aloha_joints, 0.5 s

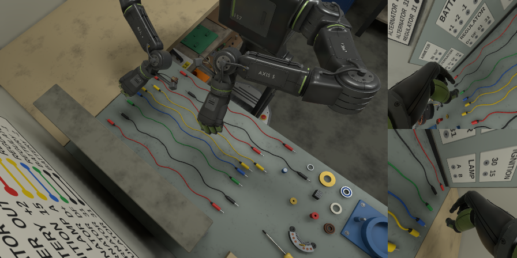R joints 98 36 -115 107 41 -91 64, 534 -253 108, 2 -64 -77, 100 3 1, 6, tips 15 31 124, 16 61 124, 6 44 74, -10 40 66, -21 39 60. L joints 111 34 -101 113 67 -90 73, 492 145 225, 0 29 -96, -100 -1 0, 6, tips 15 -31 124, 16 -61 124, 6 -44 74, -10 -40 66, -21 -39 60. Torso joints 457. Base. Camera 732 302 922, -26 -27 -93, -64 77 -5
[1.944, 0.598, -1.768, 1.970, 1.168, -1.578, 1.270, 0.06, 0.015, -0.031, 0.124, 0.016, -0.061, 0.124, 0.006, -0.044, 0.074, -0.010, -0.040, 0.066, -0.021, -0.039, 0.060, 1.711, 0.625, -2.008, 1.861, 0.722, -1.580, 1.112, 0.07, 0.015, 0.031, 0.124, 0.016, 0.061, 0.124, 0.006, 0.044, 0.074, -0.010, 0.040, 0.066, -0.021, 0.039, 0.060, 0.457, 0.000, 0.000, 0.000]

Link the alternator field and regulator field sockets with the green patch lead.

[1.820, 0.684, -1.952, 1.916, 0.903, -1.518, 1.159, 0.10, 0.015, -0.029, 0.125, 0.015, -0.064, 0.126, 0.006, -0.044, 0.074, -0.010, -0.041, 0.067, -0.021, -0.039, 0.060, 1.671, 0.587, -2.040, 1.748, 0.694, -1.497, 1.109, 0.10, 0.015, 0.029, 0.125, 0.015, 0.064, 0.126, 0.006, 0.044, 0.074, -0.010, 0.041, 0.067, -0.021, 0.039, 0.060, 0.458, 0.000, 0.000, 0.000]
